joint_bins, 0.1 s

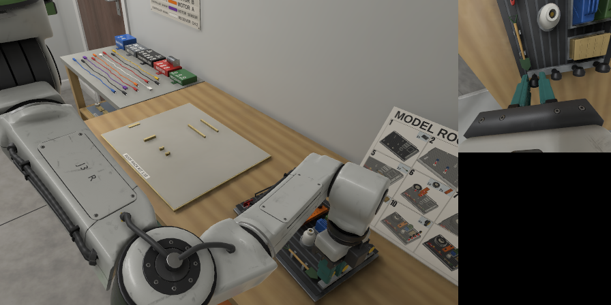R joints 93 72 -99 100 71 -85 108, 687 -402 68, 0 0 -100, 99 -15 0, 21. Torso joints 470. Base. Camera 269 -532 649, 55 58 -60, 74 -67 3

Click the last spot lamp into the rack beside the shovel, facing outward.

128 128 128 127 128 128 128 26 128 128 128 128
